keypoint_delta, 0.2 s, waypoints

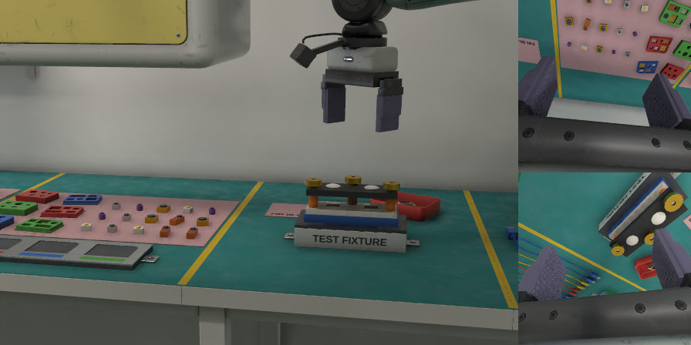R 147 152 1021, 0 100 0, -63 0 78, 94. L -195 74 1160, 0 100 0, -98 0 18, 94. Base. Camera 369, 0 22 97, 100 0 0

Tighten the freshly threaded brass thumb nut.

done
